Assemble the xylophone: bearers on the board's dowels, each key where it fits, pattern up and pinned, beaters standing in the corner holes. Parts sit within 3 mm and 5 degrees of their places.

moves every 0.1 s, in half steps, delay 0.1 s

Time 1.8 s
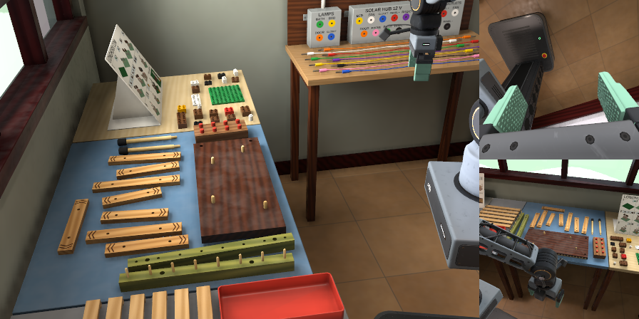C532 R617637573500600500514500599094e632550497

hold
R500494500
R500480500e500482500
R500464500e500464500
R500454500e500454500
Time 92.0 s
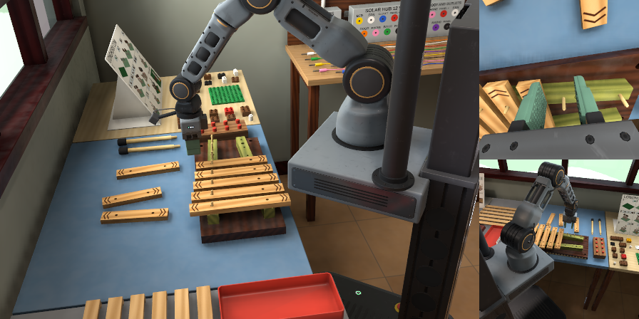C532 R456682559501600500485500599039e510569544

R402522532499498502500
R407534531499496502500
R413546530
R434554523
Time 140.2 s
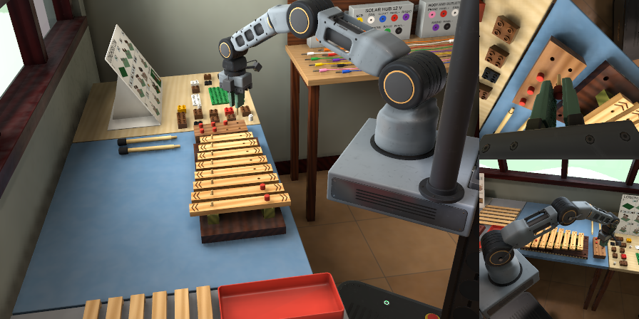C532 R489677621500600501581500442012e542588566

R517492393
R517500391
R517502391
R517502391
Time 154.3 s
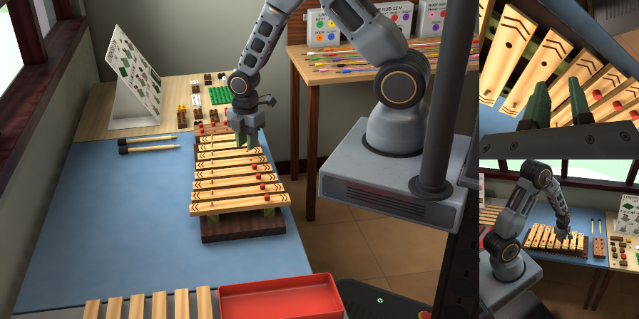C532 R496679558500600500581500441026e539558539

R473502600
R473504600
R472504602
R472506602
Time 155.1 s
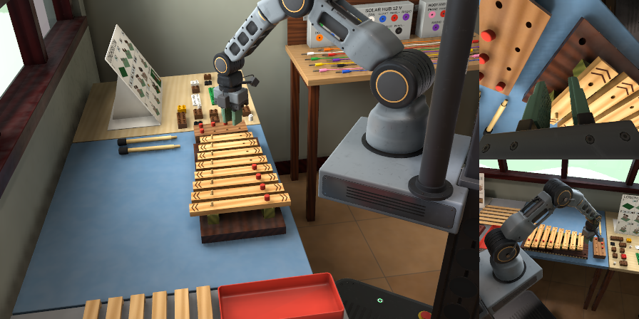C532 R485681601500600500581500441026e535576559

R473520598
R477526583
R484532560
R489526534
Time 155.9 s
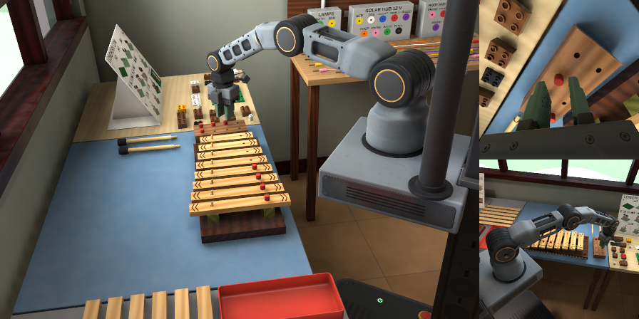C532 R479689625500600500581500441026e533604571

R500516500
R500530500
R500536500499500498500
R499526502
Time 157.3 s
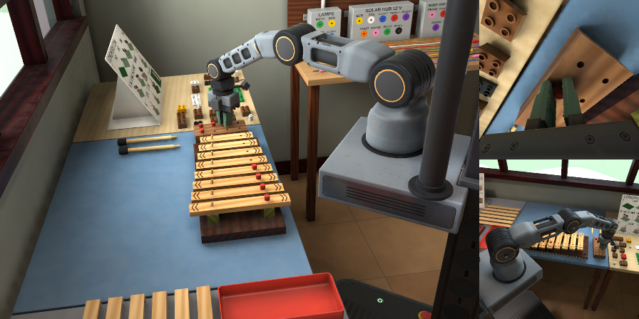C532 R479696625501600500581499441013e533610571

hold
hold
R500478500
R499440502
R502408492
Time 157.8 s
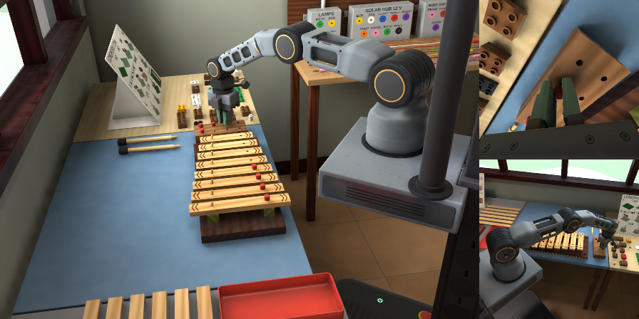C532 R478693625501600500581499441012e533609571

R507402473
R514420448
R521450421
R527478402
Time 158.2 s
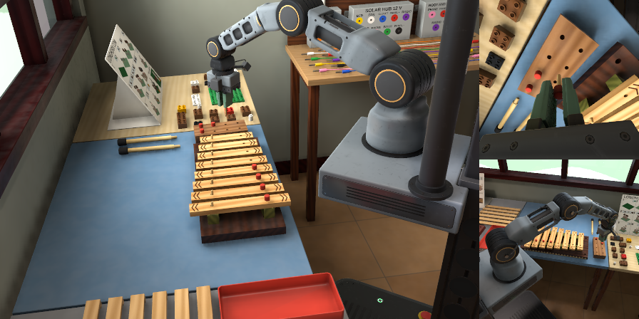C532 R480675618500600500581500441012e535589567

R530494396
R530500396
R529502394
R528502396
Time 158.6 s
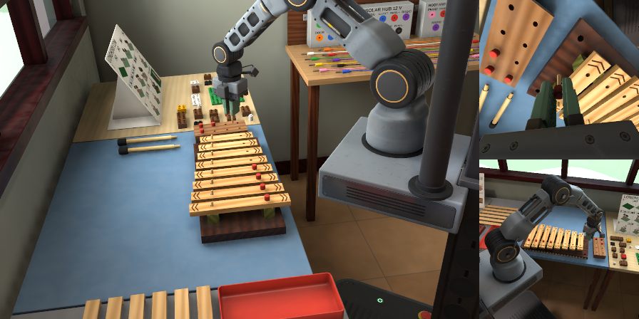C532 R487673597500600500581500441012e538571557

R529502394
R530502396
R530502396
R528504396
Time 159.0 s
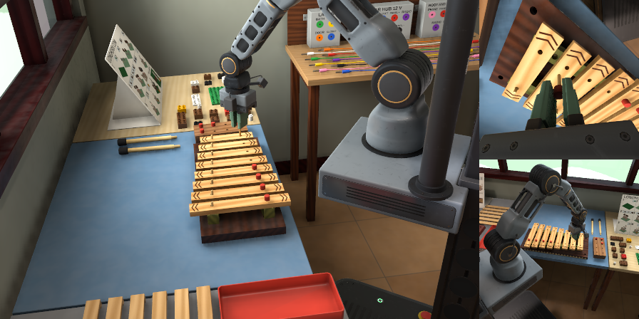C532 R492673577500600500581500441012e540561546

R528506396
R527510410
R521512431
R512510458
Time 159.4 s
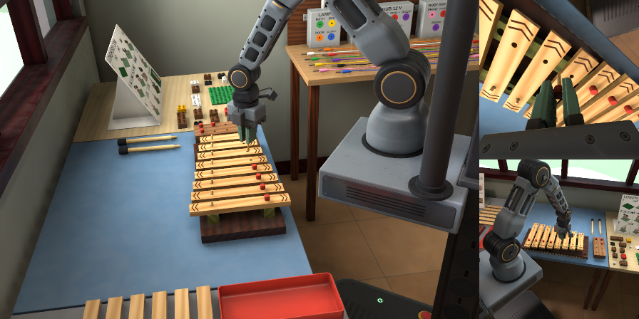C532 R498675555501600500581500441012e542555536

R505506481
hold
hold
R498504499
R497508497502498501500
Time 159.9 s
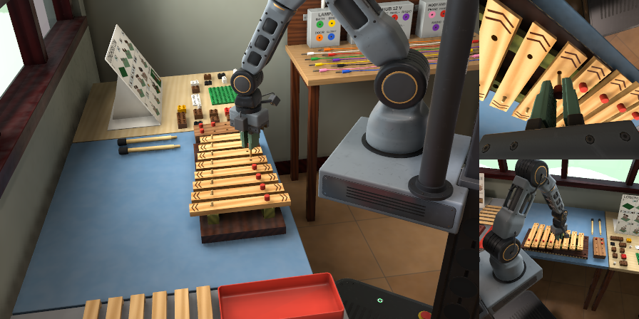C532 R499676551501600500581499441012e542554534

R499514498
R501516498
R501518502
R499516504
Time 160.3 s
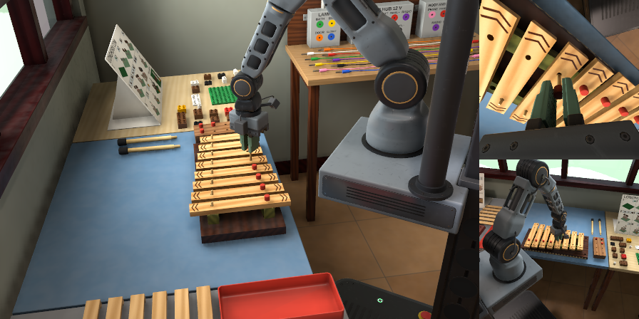C532 R499678550501600501581500442012e540555534

R499510502
R500504500
R500506500
R500514500
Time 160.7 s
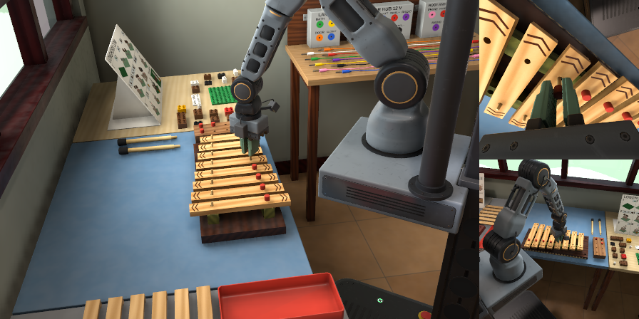C532 R499681551500600501581500442012e539557535

R500526500
R500532500
R500522500
hold
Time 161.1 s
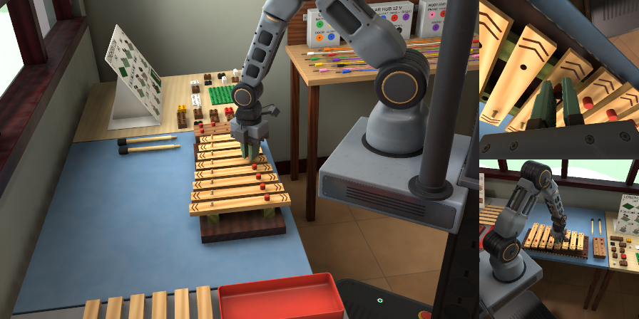C532 R499685551500600501581500442012e536560536

hold
R500500500500500500514
hold
hold
hold
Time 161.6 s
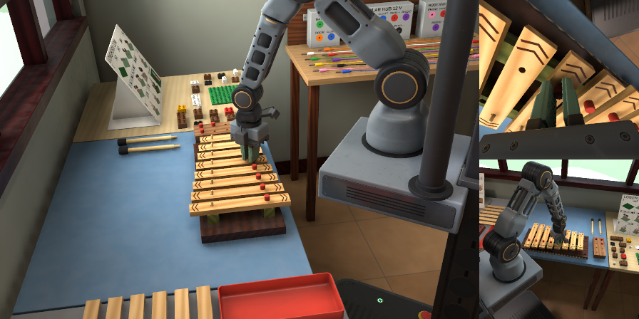C532 R499686551500600501581500442012e535560536

hold
hold
R500490500
R500470500
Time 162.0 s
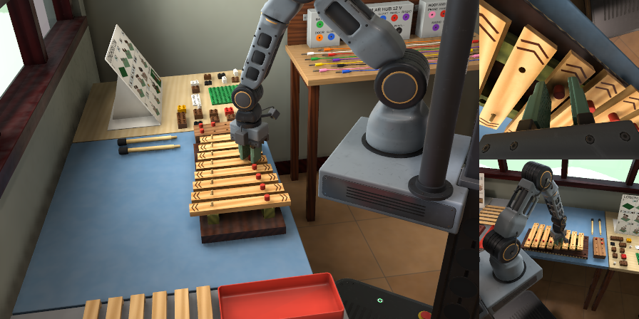C532 R499686551500600501581500442026e535560536

R494460521
R485464554
R475476584
R471490598
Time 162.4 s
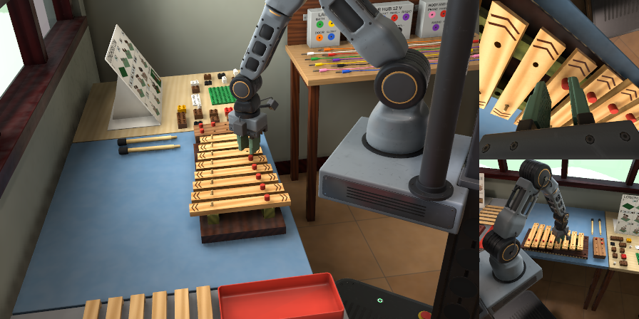C532 R498680555500600501581500442026e539557537

R470500602
R470504604
R470504604
R470506604
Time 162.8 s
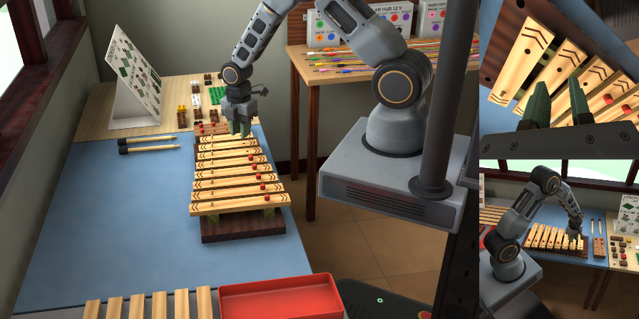C532 R492679574501600500581500442026e538563547

R470508604
R470512604
R472516602
R473524598499500502500
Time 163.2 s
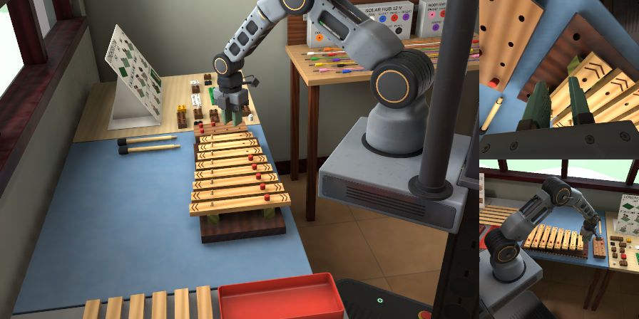C532 R485681598501600500581500442026e535575558

R476530582
R482536557
R489530532
R495516511
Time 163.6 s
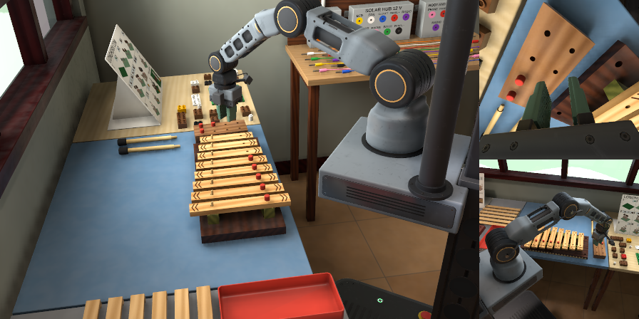C532 R481687615500600500581500442026e533591567

hold
hold
hold
R500500500 B504500500
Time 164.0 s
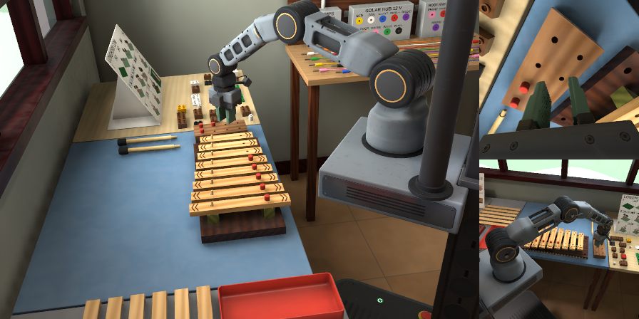C532 R480689617500600500581500442026e533594567

B516500500
B530500500
B537500499
B531500499
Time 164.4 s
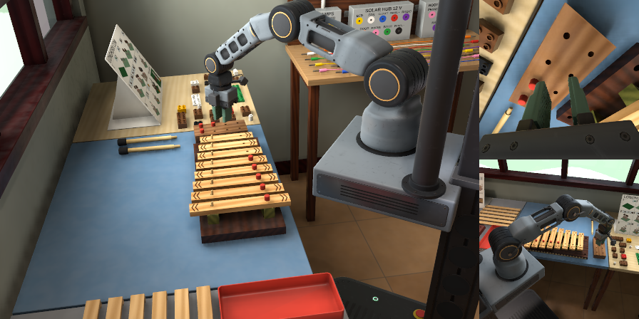C532 R477688619499600500581501442026e528594570

B516500499
hold
hold
hold
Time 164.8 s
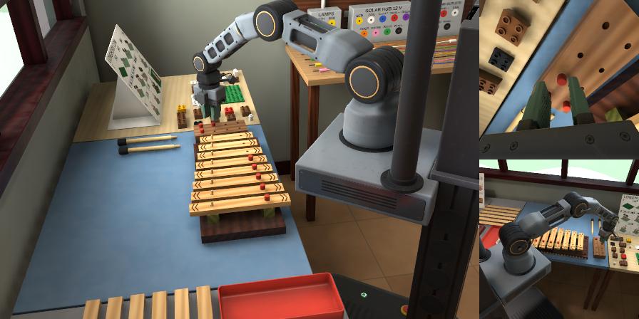C532 R468689624500600500581500442026e521594575

hold
hold
hold
R501516498
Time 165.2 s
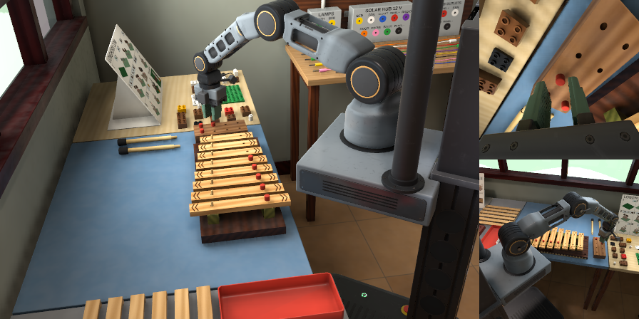C532 R468689624500600500581500442026e521594575

R501532496
R501536496
R501528498
R500516500
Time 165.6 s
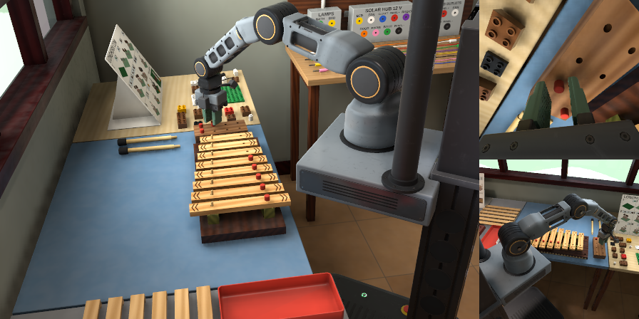C532 R468694624500600500581500442026e520597575

hold
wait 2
R502500501500500500474
hold
hold
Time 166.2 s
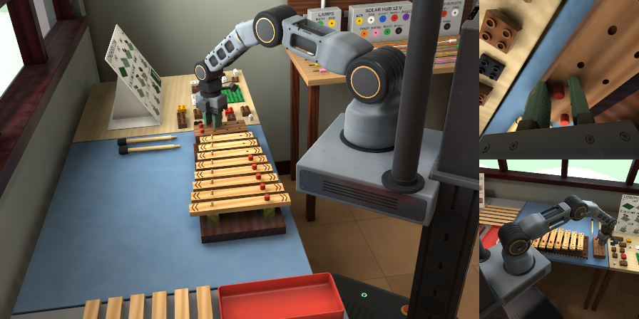C532 R468696624500600500581500442026e520598575

hold
hold
hold
R498478499
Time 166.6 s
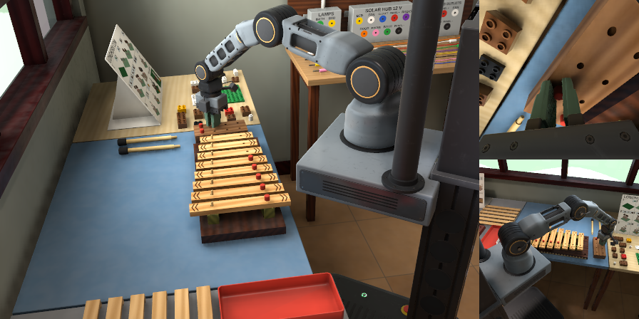C532 R468696624500600500581500442012e520598575

R498440499
R503410490
R513404475
R524422451
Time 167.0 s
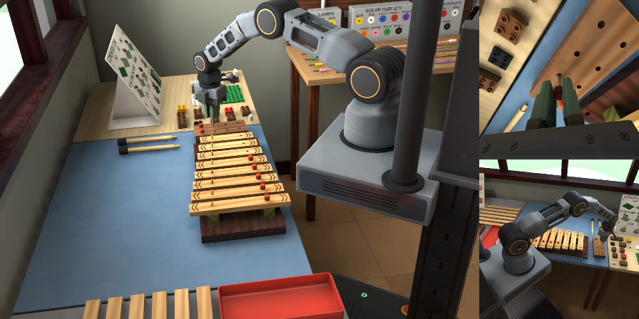C532 R468685623499600500581501442012e522590574

R535452425
R544478406
R548494401
R548500401
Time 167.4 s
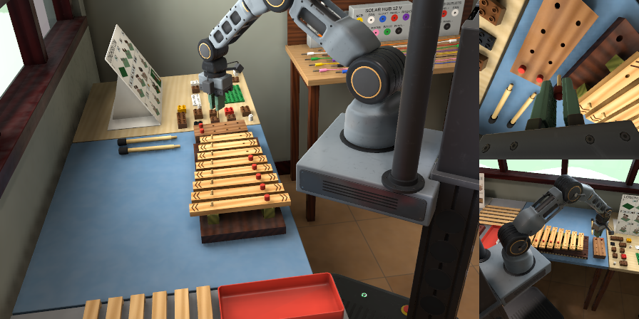C532 R475674609499600501581501442012e526571565

R548502401
R546502400
R546502400
R548504401
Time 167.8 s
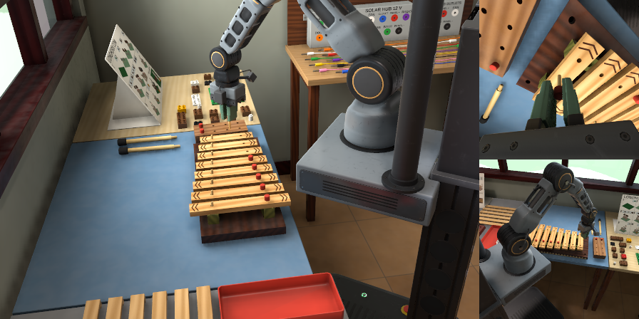C532 R485674588499600501581501442012e531559555

R547506403
R542510414
R533512432
R520512458
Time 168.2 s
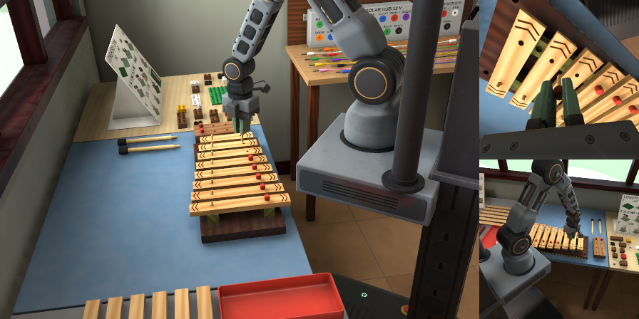C532 R495675568500600501581501442012e534552546

R507506481
hold
hold
hold
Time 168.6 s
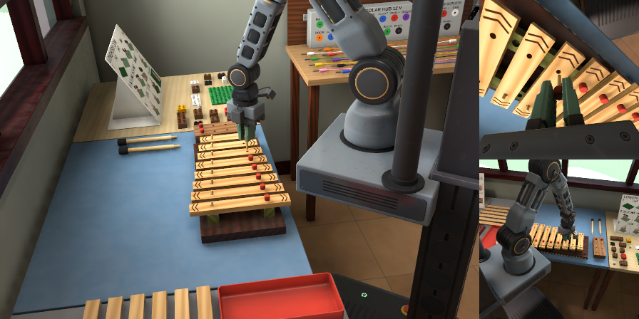C532 R497676563500600500581500442012e534552544

hold
R499504502
R499508502498502499500
R499514502
R500516500
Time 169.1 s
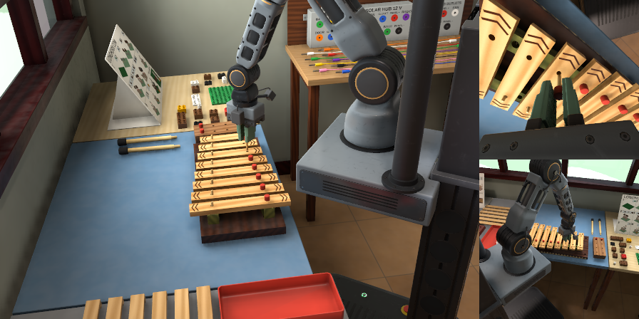C532 R497677563500600500581500441012e533552545

R500518500
R500518500
R499516502
R500518500
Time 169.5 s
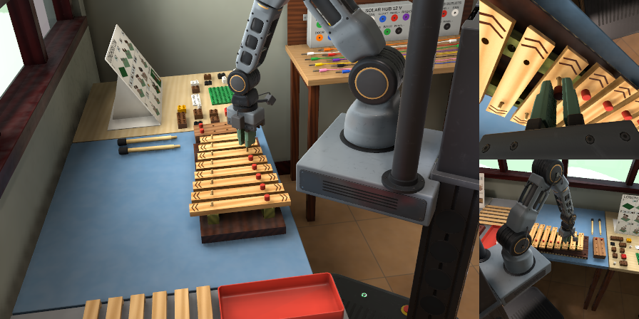C532 R497681563500600499581499441012e531554546

R500524500
R500530500
R500522500
hold
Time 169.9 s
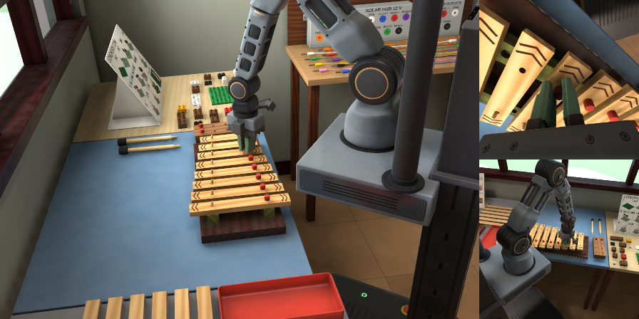C532 R497686563500600499581499441012e528558548

hold
R500500500501500498514
hold
hold
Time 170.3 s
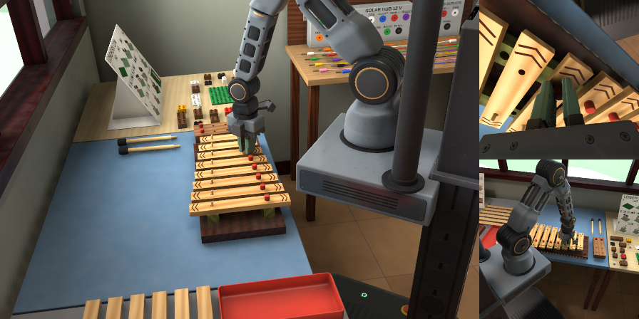C532 R497686563501600500581499441012e527558548

hold
hold
R500500500
R500498500
R500480500
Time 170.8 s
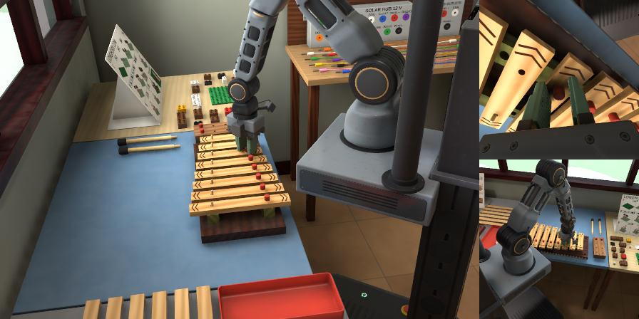C532 R497687563501600500581499441026e527558548

R498464506
R477460533
R454470562
R436484582
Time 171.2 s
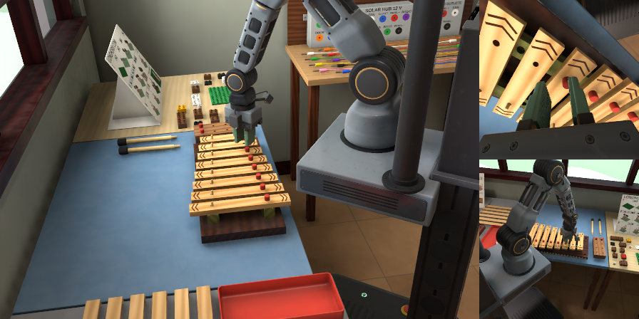C532 R495681566501600500581499441026e530556547

R432496589
R430502591
R430506591
R430510591
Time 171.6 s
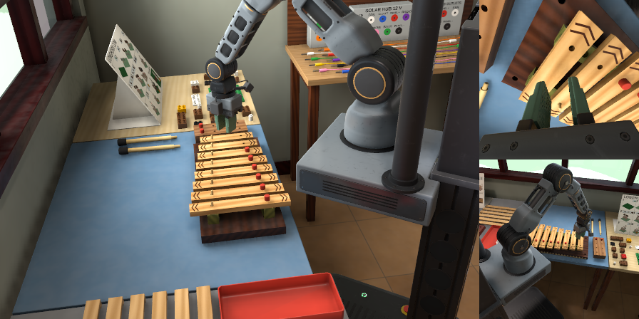C532 R482679583501600499581499441026e526563555

R432514591
R432520589
R436526584
R450534563
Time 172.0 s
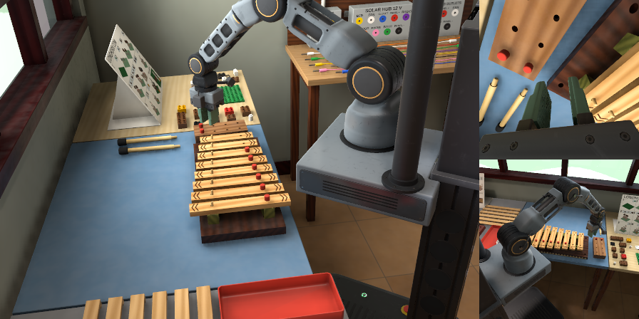C532 R465683605501600499581498441026e520578564

R468538541
R485526519
hold
hold
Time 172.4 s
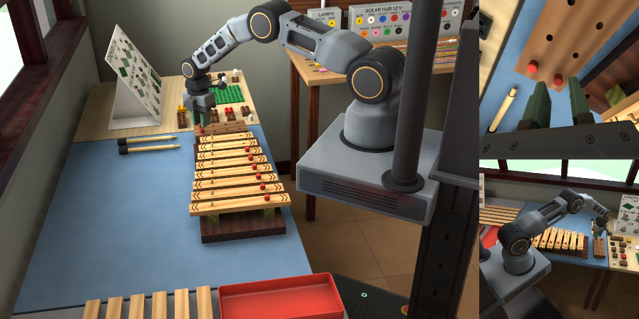C532 R460689612501600499581499441026e516593569

hold
R498518499502498501500
R498534499501498502500
R498538499
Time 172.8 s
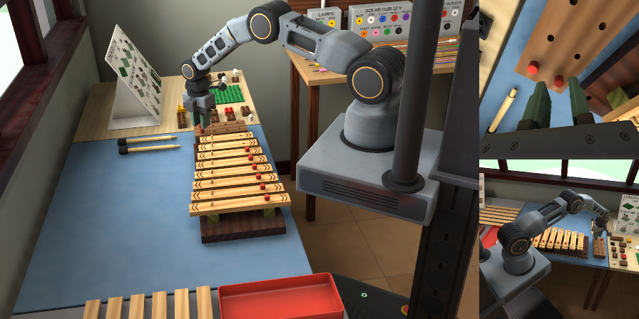C532 R460691612501600500581500442026e516593569

R500528500
hold
R500504500
hold
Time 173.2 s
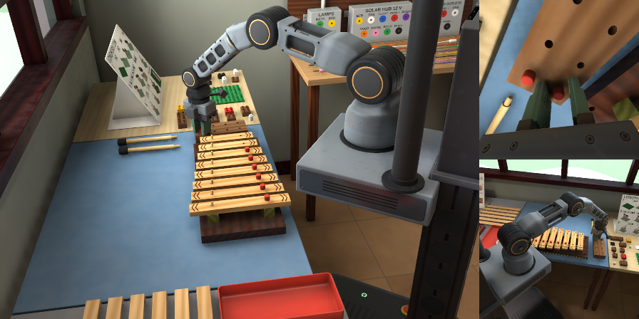C532 R460696612500600500581500442026e515597570

hold
R500500500500500500474
hold
hold
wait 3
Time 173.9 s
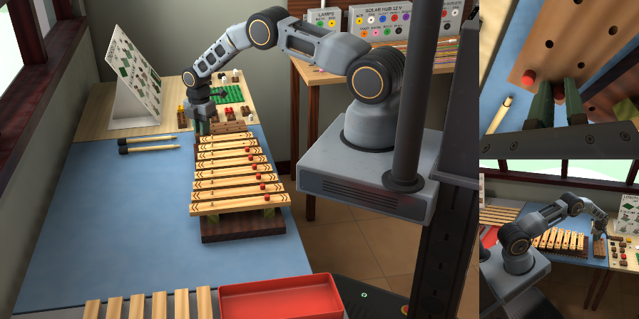C532 R459696612500600500581500442014e515597570

hold
hold
R500494500
R500460500
R501424498502500501500
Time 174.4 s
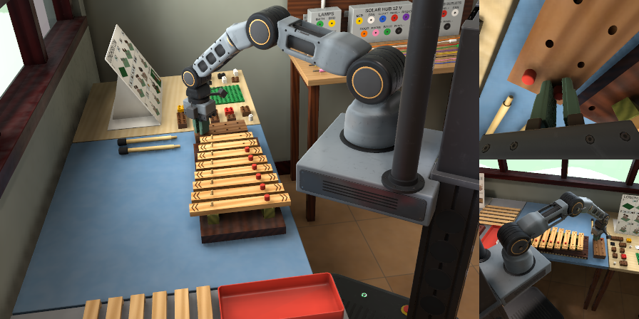C532 R460695612500600500581500442012e515597569

R509404488
R523412475
R543436456
R558464439
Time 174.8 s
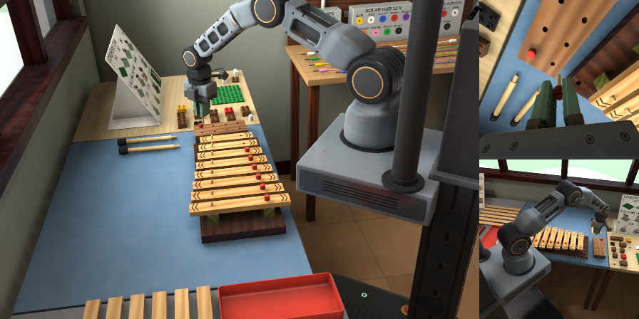C532 R462679610499600501581501442012e519582566

R569486428
R572498426
R572502426
R570504426
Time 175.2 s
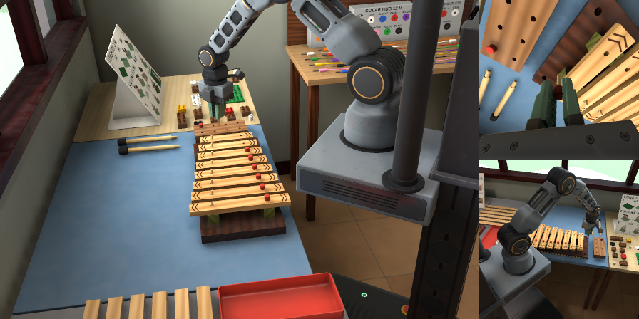C532 R477674594499600501581501442012e526566559

R570506426
R566508431
R554510444
R538512460
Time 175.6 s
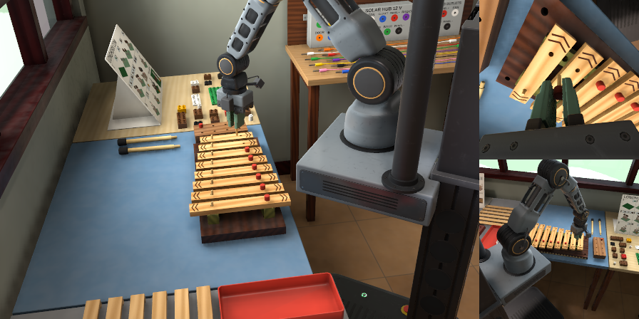C532 R489675581499600501581501442012e532556552

R520510481
R506504493
hold
R500500500
R500502500498500499500
